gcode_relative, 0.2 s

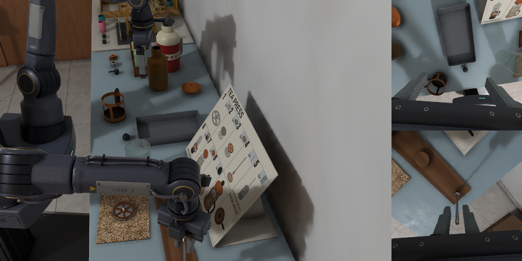R 609 -359 143, 0 0 -100, 92 -39 0, 22. L 433 231 302, 0 0 -100, 0 -100 0, 110. Base. Camera 657 -877 912, -4 78 -63, 100 6 1

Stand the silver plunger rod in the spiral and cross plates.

T1 G91 G1 X-0.1 Y-0.4 Z-23.5
